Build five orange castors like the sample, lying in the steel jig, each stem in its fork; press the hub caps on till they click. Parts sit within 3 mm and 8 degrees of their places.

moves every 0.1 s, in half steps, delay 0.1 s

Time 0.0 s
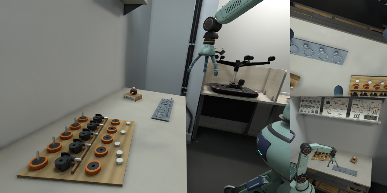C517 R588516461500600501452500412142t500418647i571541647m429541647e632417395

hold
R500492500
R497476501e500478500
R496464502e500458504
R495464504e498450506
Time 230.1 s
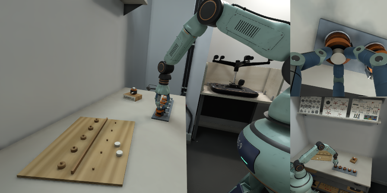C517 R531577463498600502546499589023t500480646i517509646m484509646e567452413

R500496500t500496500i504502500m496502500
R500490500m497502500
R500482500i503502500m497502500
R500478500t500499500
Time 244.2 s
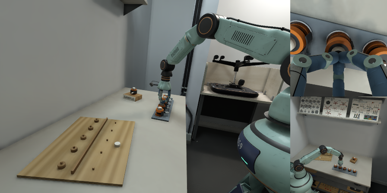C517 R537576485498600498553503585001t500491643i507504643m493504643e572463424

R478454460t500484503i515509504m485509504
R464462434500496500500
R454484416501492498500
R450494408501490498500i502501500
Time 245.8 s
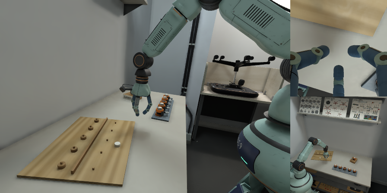C517 R497568412500600500529500596035t500475646i522513647m478513647e551444385

R448502407500490500500
R448504407500490500500
R450508408498490499500
R453516415497492501500
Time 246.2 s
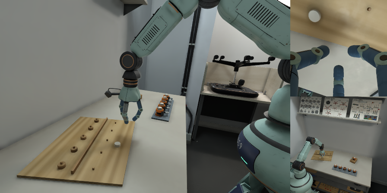C517 R484569389501600500521500598035t500475646i522513647m478513647e544447372

R460524426499496502500
R474526452
R488522478
R495514492
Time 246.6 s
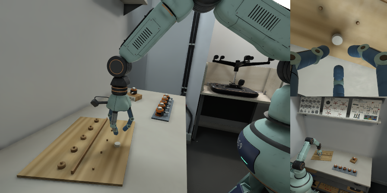C517 R478574378500600500519500598035t500475646i522513647m478513647e539452366

hold
R500500500500498500500
hold
R500502500
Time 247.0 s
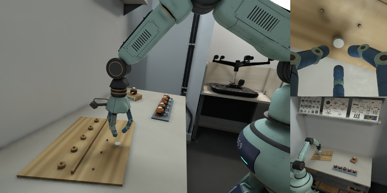C517 R478575377500600500518500598035t500475646i522513647m478513647e539452366

R500510500
R500520500
R502536501
R502548501
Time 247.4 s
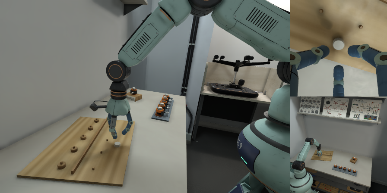C517 R478579377500600500518500598035t500475646i522513647m478513647e537455366

R500548500
R500540500
R500532500
R500524500
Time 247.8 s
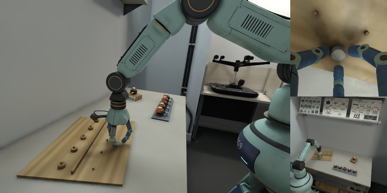C517 R478589377500600500518500598035t500475646i522513647m478513647e535462367

R500512500
hold
hold
Rt500511500i490495500m510495500
Rt500503499i497498499m504498499
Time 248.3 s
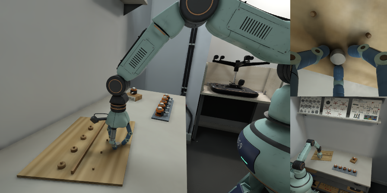C517 R478590377500600500518500598034t500475646i522512646m478512647e534462367

Rt500506497i491495496m510495496
Rt500506497i492495496m511493495
R498496499t500506499
R500482500
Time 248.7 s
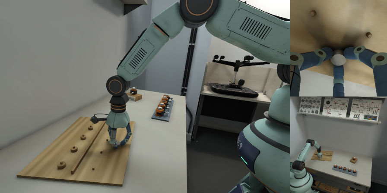C517 R478590377500600500518500598022t500481645i516509645m483510645e534463367

R505464508
R510446521m508496497
R521448545500502500500
R537464572500506500500
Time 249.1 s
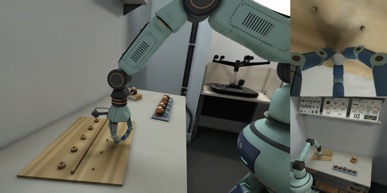C517 R479583379500600500518500598022t500481646i516508645m483509646e537457368

R543480588500508500500
R545488593500510500500
R547492593500510500500
R547490593501510498500
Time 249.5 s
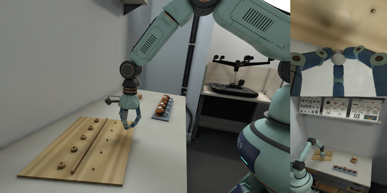C517 R489577400499600500525500597022t500481646i516508645m483510646e544450380

R547490593501512498500
R547494593500512500500
R546494594500510500500
R546492594501510498500
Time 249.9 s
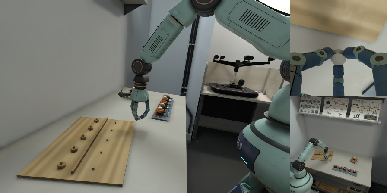C517 R500575420499600500533501594022t500481646i516508645m483510646e551449391

R547492593501510498500
R547492590500510500500
R546492591500510500500
R545492593501510498500
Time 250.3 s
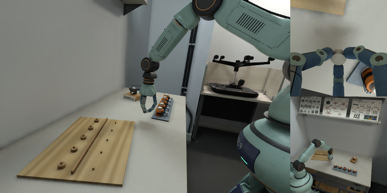C517 R510573441499600499540501592022t500481646i516508645m483510646e557450402

R546492594501512498500
R547492593502512501500t500506497i493498498m508497497
R547492593502510501500
R547492593501510498500
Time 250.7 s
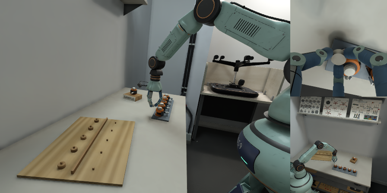C517 R520571462499600500548501588022t500482646i516509646m483510646e564454412

R546494591501510498500
R546494594500510500500
R547494593502510501500
R547494593503512499500
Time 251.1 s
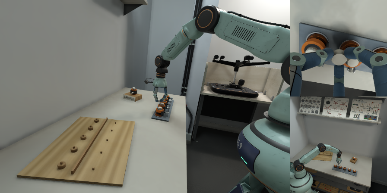C517 R531570482500600499554501584022t500482645i516509646m483511646e570462422

R544494590501510498500t500504499i492496497m508495497
R539498583500506500500
R533504567502504501500
R522506543
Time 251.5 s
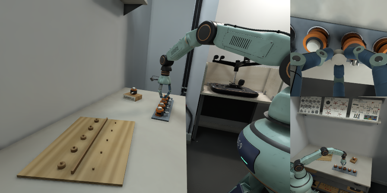C517 R540569501500600499560501580022t500482646i516509646m483510647e576474430

R511506524
hold
hold
hold
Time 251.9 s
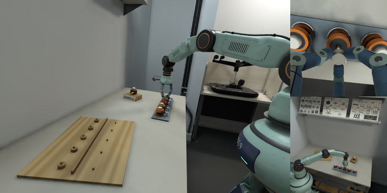C517 R543570506500600500560500580022t500482646i516509646m483510647e577477432

hold
R500510500
R500522500
R500528500
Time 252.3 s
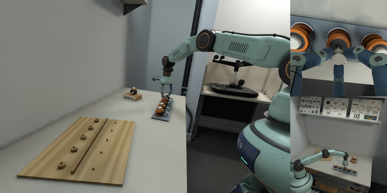C517 R543571506500600500560500580022t500482646i516509646m483510647e577479432

R500526500
R500524500
R498518499
R498510499502500501500
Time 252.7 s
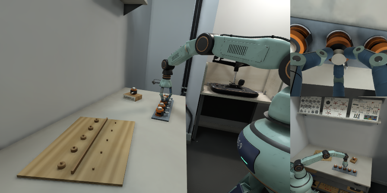C517 R543577506500600500560500580022t500482646i516509646m483510647e577482433

R500504500
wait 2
R500500500t500502499i496499498m504498498
R500498500t500501500i499500500m501500500
Rt500498500i502501500m498501500
Rt500496500i504502500m496502500
